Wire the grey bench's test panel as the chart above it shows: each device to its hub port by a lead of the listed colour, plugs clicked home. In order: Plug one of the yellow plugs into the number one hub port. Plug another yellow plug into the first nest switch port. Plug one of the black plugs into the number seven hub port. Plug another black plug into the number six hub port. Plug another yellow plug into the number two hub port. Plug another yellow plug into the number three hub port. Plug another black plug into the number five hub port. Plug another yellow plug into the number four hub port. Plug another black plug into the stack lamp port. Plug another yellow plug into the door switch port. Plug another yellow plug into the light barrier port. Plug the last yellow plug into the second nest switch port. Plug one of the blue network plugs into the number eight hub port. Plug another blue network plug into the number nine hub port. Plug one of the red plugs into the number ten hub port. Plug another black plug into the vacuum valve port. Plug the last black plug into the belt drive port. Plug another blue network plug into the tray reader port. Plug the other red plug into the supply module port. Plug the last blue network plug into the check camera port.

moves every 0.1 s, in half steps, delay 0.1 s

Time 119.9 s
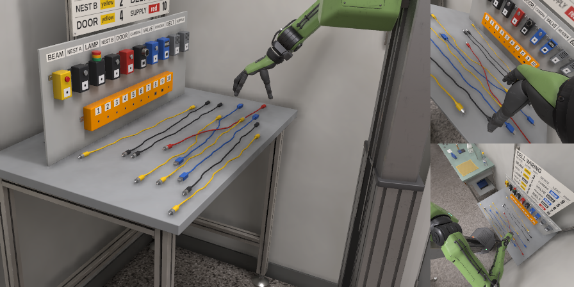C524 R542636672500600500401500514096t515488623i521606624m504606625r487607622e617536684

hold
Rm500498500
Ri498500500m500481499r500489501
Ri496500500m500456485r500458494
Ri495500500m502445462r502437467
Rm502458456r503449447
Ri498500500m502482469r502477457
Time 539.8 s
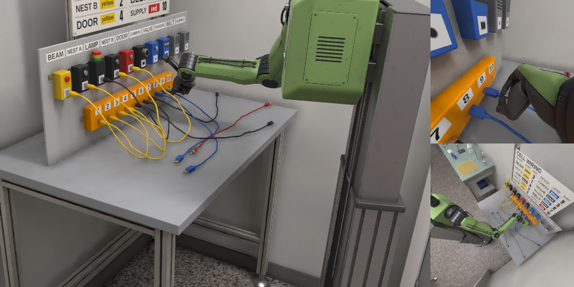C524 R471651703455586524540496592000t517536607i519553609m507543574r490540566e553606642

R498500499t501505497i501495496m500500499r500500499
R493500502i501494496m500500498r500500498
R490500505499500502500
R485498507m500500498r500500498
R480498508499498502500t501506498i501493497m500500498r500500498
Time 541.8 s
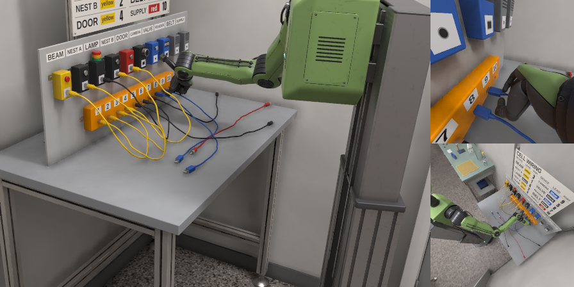C524 R469651704455587522539497592010t518530606i518565607m506544571r490540566e549606641

Ri500499500
Ri500498500
Ri500498500
hold
Rt500501500i500499500
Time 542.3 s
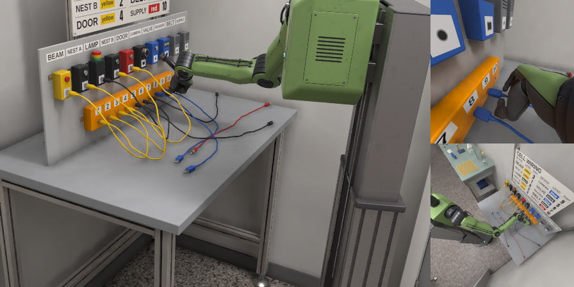C524 R469651704455587522540497592011t518529606i517565608m506543574r490540566e549606641

R501500498
R503500497
R505500498502500501500
R509502499
R508502501
R506502500
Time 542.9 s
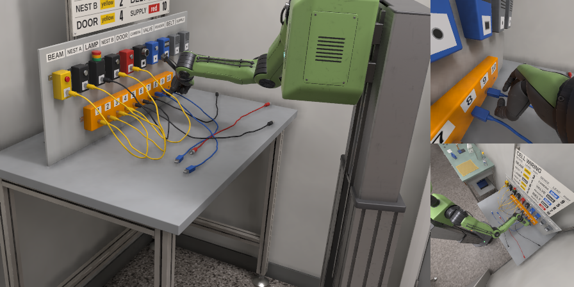C524 R470651704455586523540496592010t518530606i517565608m506543574r490540566e551606642

R503500499501500503500
hold
R500498500500500500500t500503500i501496500
Rt500504500i501495500
Ri501495500
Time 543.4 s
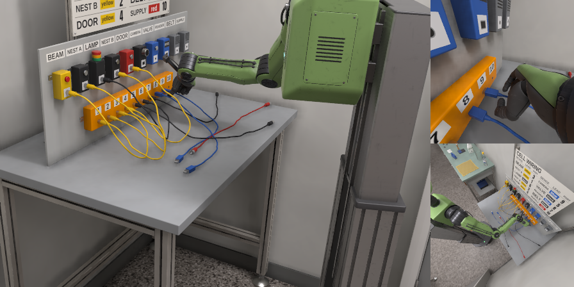C524 R471651704455586524540496592006t518532607i518562608m506543574r490540566e552606642

Rt500503500i500495500
Ri500495500
Rt500502500i500495500
Rt500502500i501495500
Rt500503500i501495500
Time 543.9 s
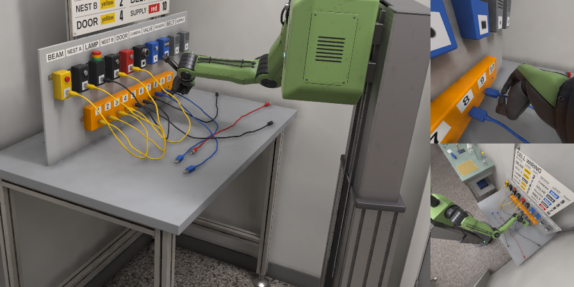C524 R471651704455586524540496592000t518535607i519556608m506543574r490540566e552606642

Rt500500499i500498499
Rt501507496i501492495m500500498r500500498
Rt501513493i502488492m500500497r500500497
Rt502515492i503486491m500500497
R499500497m500500497r500500497
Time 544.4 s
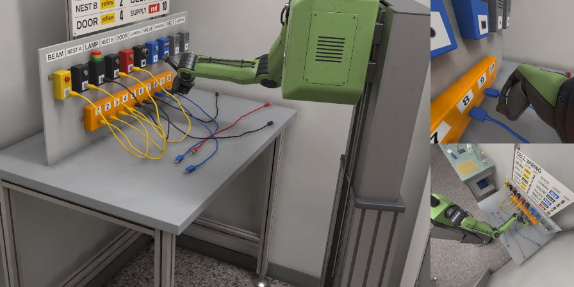C524 R471651704455586523540496592000t518537606i520552607m506544572r490540563e552606642

R497498497t502514492i503486491m500500497r500500497
R495496496499500502500t501513493i502488492m500500497
R492496497t501509495i502492495m500500497r500500497
R489498502t501511494i502490494m500500497
R487498506t502513493i503488492m500500497r500501497
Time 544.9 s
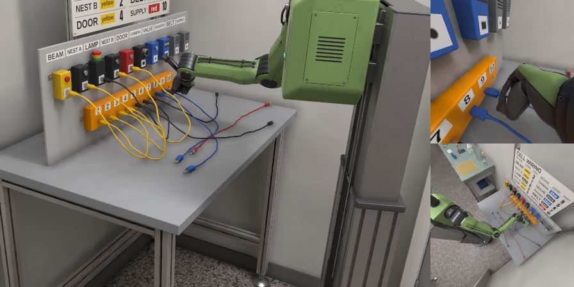C524 R471651703454586523540496592000t518537606i519552608m507544568r490540559e551606642

R485498507499498502500t502514492i503486491m500500497
R483498506t503516491i504485490m500500497
R480498508t503518489i504483488m500501498r500501499
R478498509498498499500
R480498508m500501499r499501499
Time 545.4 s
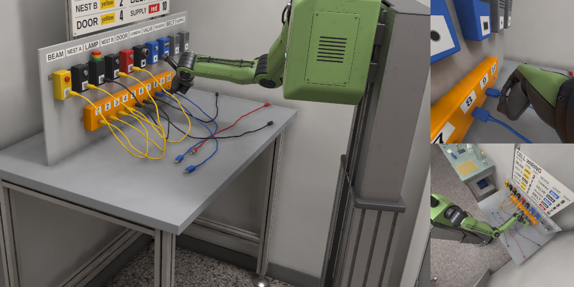C524 R469651704454586522540497592000t516538605i519552607m507544563r490542557e549606641

R481496506r499501499
R480498503498498499500
R481498506
R484496509
R485496512
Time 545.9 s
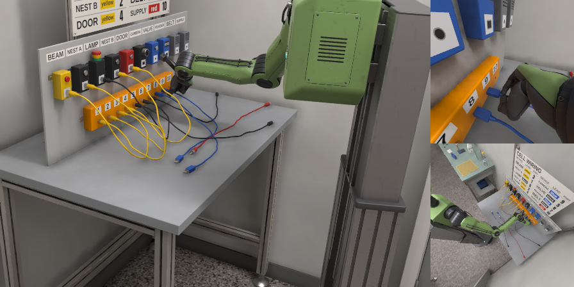C524 R469651704455587522539498592000t515538605i519553607m507545563r489543555e548606641

R487496512
R484496509
R483498505
R490498498500500500500
R498498495
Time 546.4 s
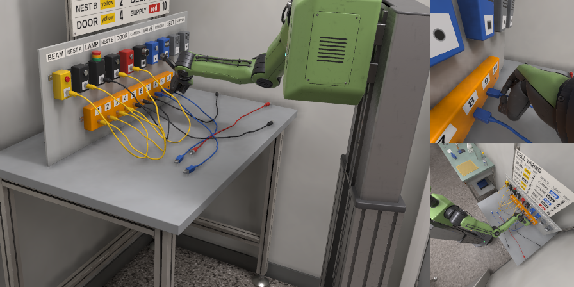C524 R469651704455586522540497592000t515538605i519552608m507545563r489543555e548606641

Rt504512494i502489492m500500502r501499502
R496498499t503501500i500502498m500499507r501499505
R498498499t502493502i498511500m500500508r501498509
Rt502491502i498512500m500501507r500498508
Rt501490502i498511500m500500503r500499505
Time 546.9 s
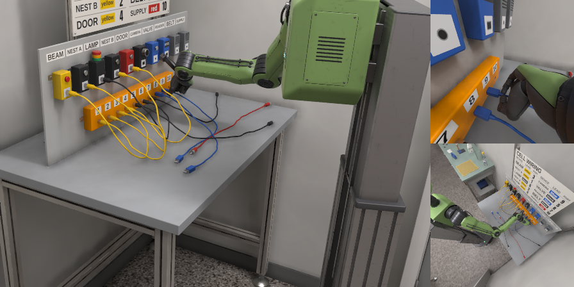C524 R469651704455586522540497592005t517533606i518561607m507545570r490541564e549606641

Rt500496500i499504500m499500502r500500502
R502498501500500500500i500500501m500499503r500500501
Ri500498500
hold
Ri500499500
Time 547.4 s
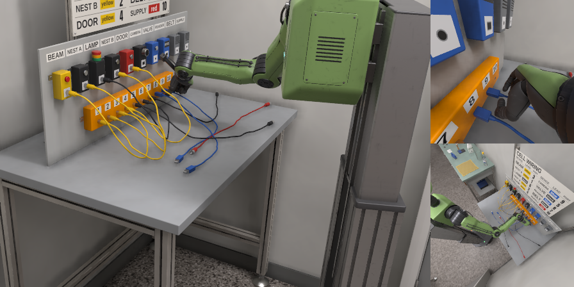C524 R469651704455586522540497592010t517529606i518565608m507544574r490540566e549606641

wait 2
R506490496503500499500
R514482490505500498500
R525470486508500496500
R528458481510498495500
R519438466513494494500
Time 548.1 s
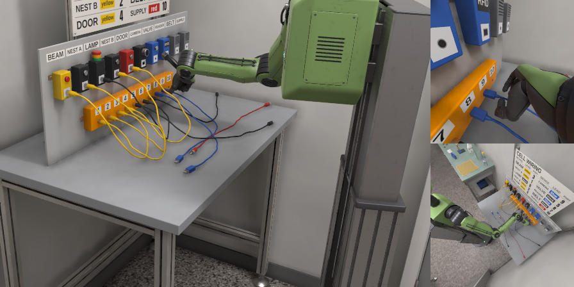C524 R473646702457586526540492592010t517529606i517564608m507544574r490540566e556604644

R503428452513490494500t500501500
R485432450508488496500t501503499i501497498m500500499r500500499
R472444454503490499500t500502500i500499500m499500500r499500500
R473462464t500503499i500497499m500500499r500500499
R477474475497496501500t501505498i501495498m500500497r500500497
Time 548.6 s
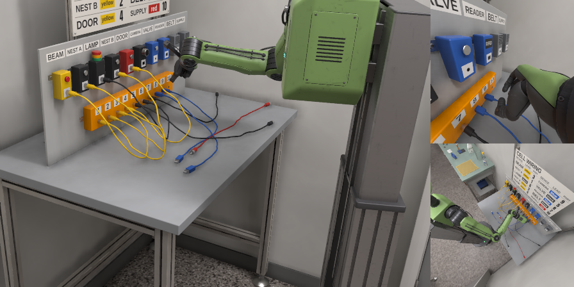C524 R471630691457586528532485594007t518531606i518563607m506544574r490540566e557602646

Rt500499500i500500501m500500501r500500501
R495494496t500498501i500502501
Rm500500502r500500502
hold
R500502500
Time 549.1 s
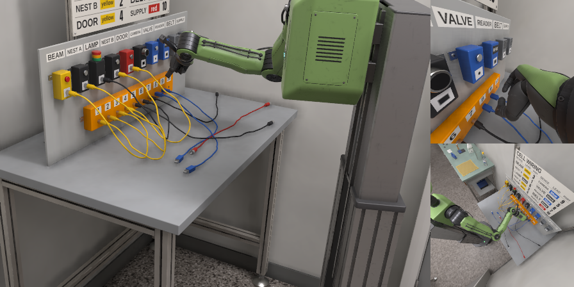C524 R469628689456586527531486594007t518531606i518563608m506544574r490540566e555602646

R500512500e502510501
R500526500e502526501
R501536498e500538500
R498536499e500538500
R498524499e500524500
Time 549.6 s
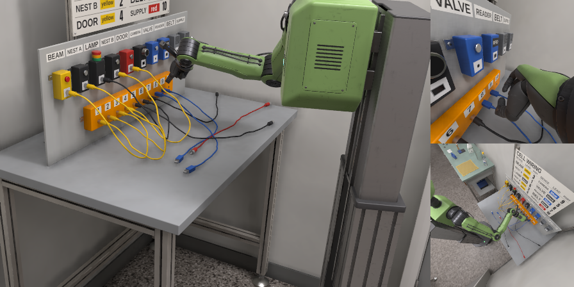C524 R469635689456586527530486594007t518531606i518563608m506544574r490540566e556608646

hold
R501498498
hold
hold
hold
R498500489496502500500
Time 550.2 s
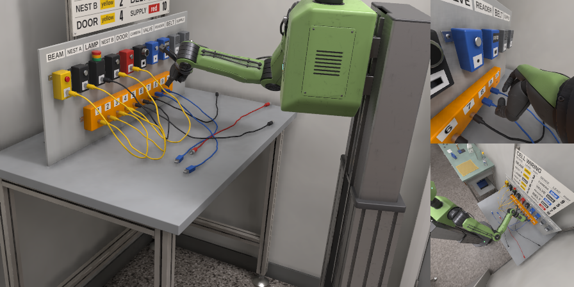C524 R469635689456586527531486594007t518531606i518563608m506544574r490540566e556610645

R494502475491506501500
R489512462485510501500
R483524460479514499500
R479538471477514498500
R476544485480512497500
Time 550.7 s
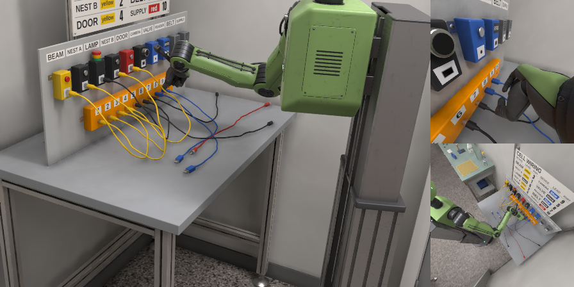C524 R465641681459589518540500592007t518531606i518563608m506544574r490540566e548615639

R481538495485508499500
R485524499490504498500
R494510500
R498502499
hold
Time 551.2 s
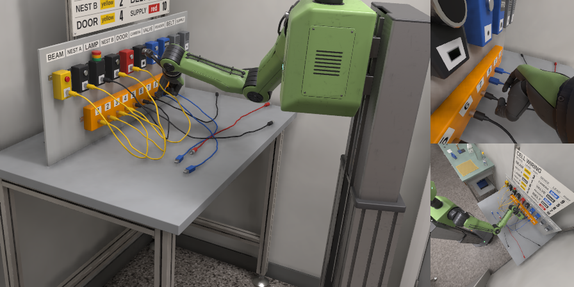C524 R462646680460591514543505590007t518531606i518563608m506544574r490540566e542617636

hold
R507490498503500499500
R517478495505502498500
R526464488507502498500
R533456480511500500500
R539452470512500507500
R543452458513502516500t500497500i499503500
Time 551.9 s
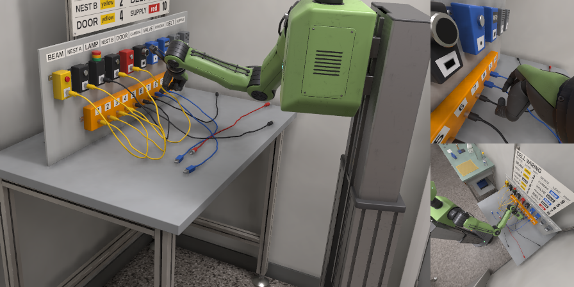C524 R468638678461590519543499590007t518531606i518563608m506544574r490540566e549615640

R546452445513500522500
R550450435514498526500
R550450433511496528500
R545454436509494529500
R538462444504494523500
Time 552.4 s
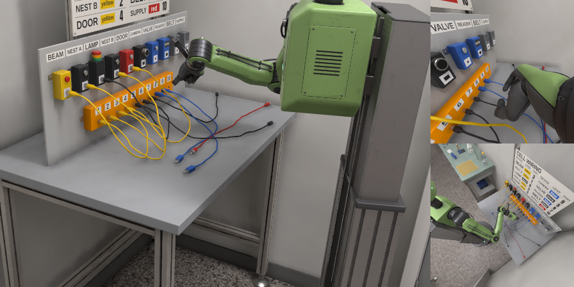C524 R480625663442576529542498591012t518528606i517566608m506544574r490540566e566609647

R533470452502494518500
R523478466501496513500
R515484476501496509500
R507492486
R502498494499500502500
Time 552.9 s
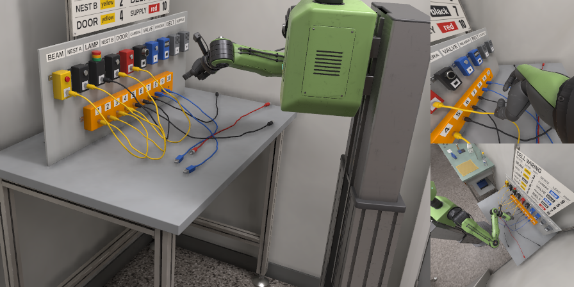C524 R486618653431567527538501592012t518528606i517566608m506544574r490540566e572602650

hold
hold
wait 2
B500500501
B500500507
B500500516
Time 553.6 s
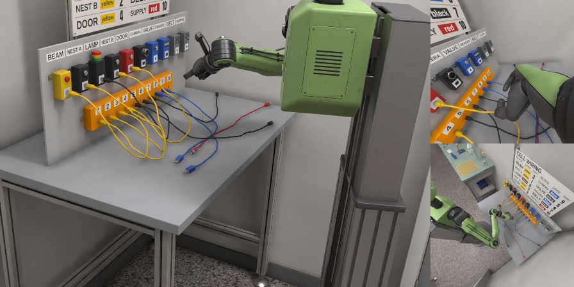C524 R486618653431567527538502592012t518528606i517566608m506544574r490540566e571603650

B500500527
R497500497 B500500535
B500500543
B500500551
R500500500500500500500 B500500558
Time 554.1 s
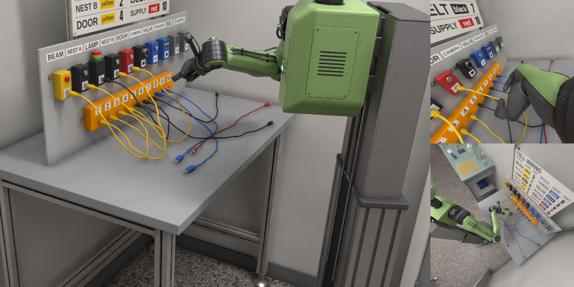C524 R473618642428567519527502596012t518528606i517566608m506544574r490540566e556603648

R498500499 B500500565
B500500570
R499500497 B500500575
B500500580
B500500583
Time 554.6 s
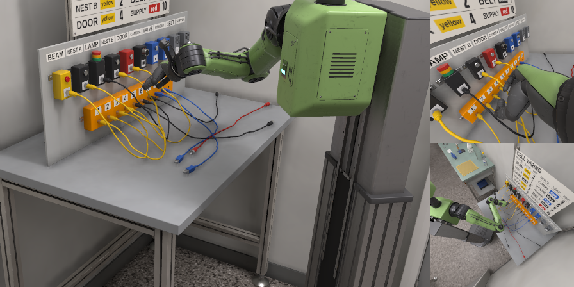C524 R447618609426567498500502600012t518528606i517566608m506544574r490540566e528603639

B500500585
B500500587
B500500588
B500500587
B500500586
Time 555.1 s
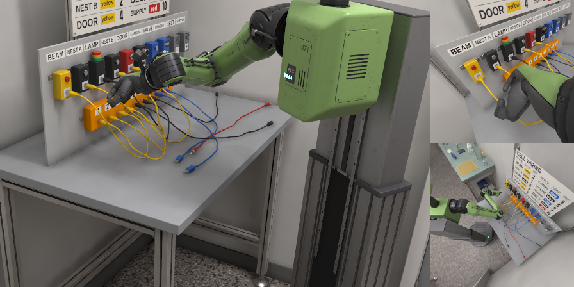C524 R432618571429567478472502596012t518528606i517566608m506544574r490540566e498603619

B500500583
B500500579
B500500575
B500500571
B500500565
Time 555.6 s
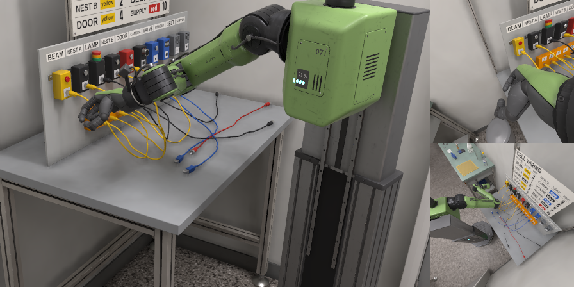C524 R428618528438567459446502584012t518528606i517566608m506544574r490540566e478603594

B500500558
B500500550
B500500542
R501500503 B500500534
B500500526
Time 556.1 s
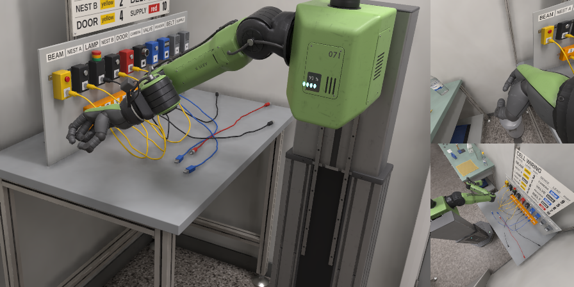C524 R432618499447567448431502572012t518528606i517566608m506544574r490540566e469603576

B500500517
B500500508
B493500502
B479500500
R502498505 B462500500
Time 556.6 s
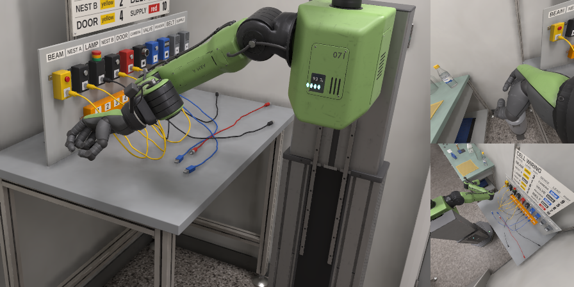C524 R434618496449568446428502570012t518528606i517566608m506544574r490540566e469603576

B451500500
B448500500
B452500500
B463500500
B480500500
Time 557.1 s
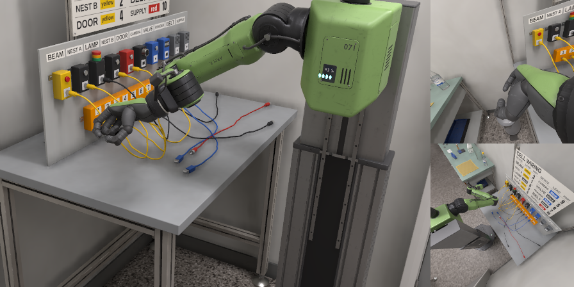C524 R446617519449567446428502570012t518528606i517566608m506544574r490540566e480603597

B494500498
B501500492
B501500483
B501500474
R502498507 B500500466
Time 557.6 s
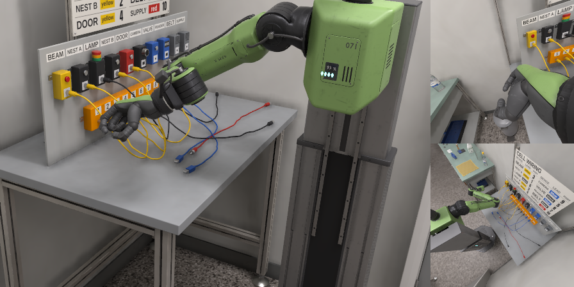C524 R445618525447567448431502573012t518528606i517566608m506544574r490540566e482603603

B500500459
B500500452
R500500500500500500500 B500500446
B500500439
B500500433
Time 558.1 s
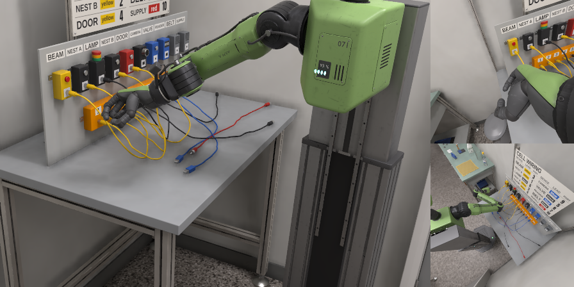C524 R441618552438567459445502584012t518528606i517566608m506544574r490540566e491602621

B500500428
B500500423
B500500420
B500500417
B500500415
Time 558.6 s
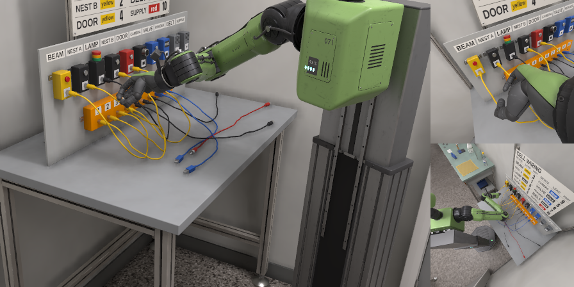C524 R443618588430567475467502595012t518528606i517566608m506544574r490540566e512602646

B500500412
R502500501500502500500 B500500411
B500500412
R500498500 B500500412
B500500413
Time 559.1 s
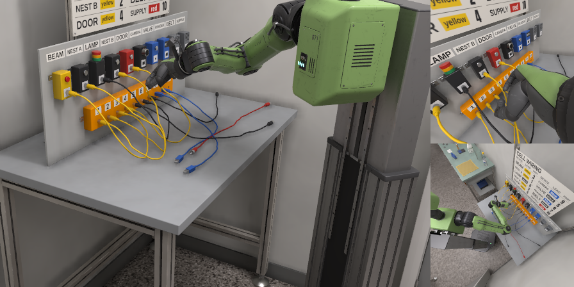C524 R462618637426567500502502600012t518528606i517566608m506544574r490540566e542603665

B500500416
B500500419
B500500423
B500500427
B500500433
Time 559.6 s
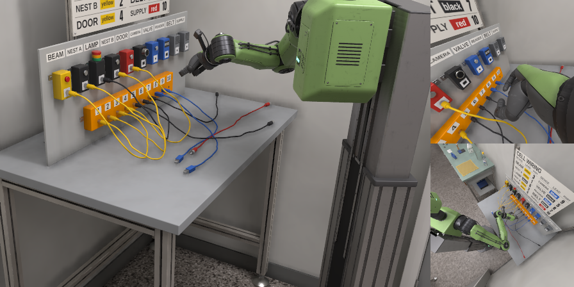C524 R486618667428567519528502596012t518528606i517566608m506544574r490540566e574603675

B500500439
B500500444
B500500451
B500500459
R498500499 B500500466
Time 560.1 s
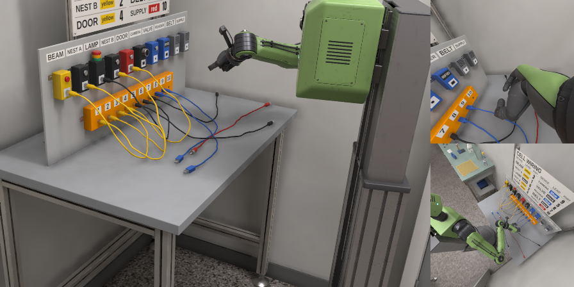C524 R511618687434567534548502588012t518528606i517566608m506544574r490540566e596603676

R498500499500498500500 B500500474
B500500482
R499498497 B500500491
hold
R498500499
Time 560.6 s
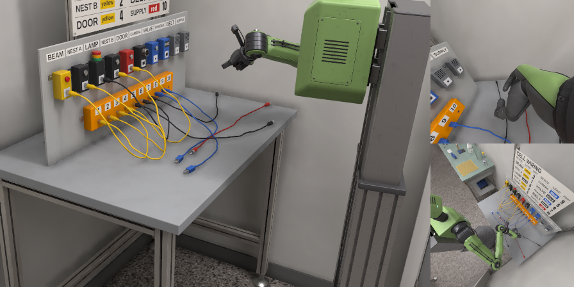C524 R519618691436567538552502585012t518528606i517566608m506544574r490540566e603603675

hold
hold
hold
R500504500
R500518500e500518500
R500534500e500536500
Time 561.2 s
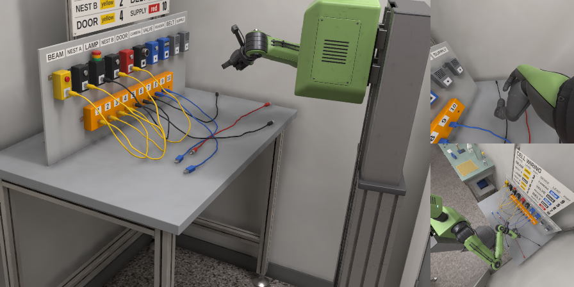C524 R518619691436567538552502585012t518528606i517566608m506544574r490540566e603603675

R498546499e498548499
R498542499e498548499
R499532497e498536499
hold
hold
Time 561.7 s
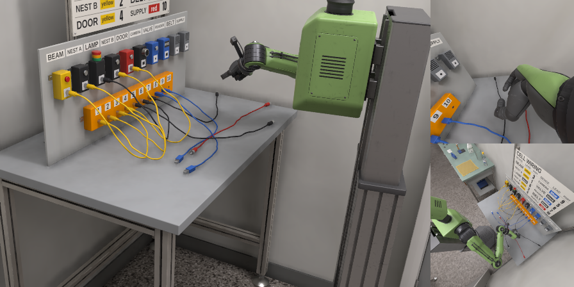C524 R518628691436567537552502585012t518528606i517566608m506544574r490540566e602613675

hold
hold
R501502503
R502506511500506500500
R503512520498512499500
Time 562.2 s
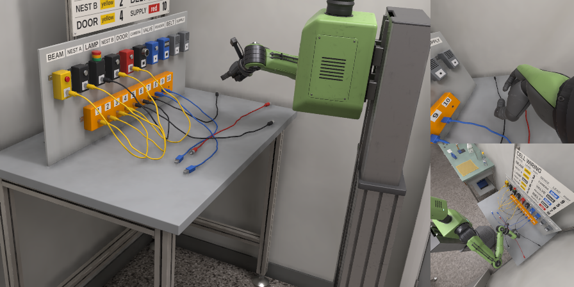C524 R518628691436567538552502585012t518528606i517566608m506544574r490540566e603613675

R504520536496520499500
R508526548494528500500
R511532564494536500500
R515538574494542500500
R518544583492548499500
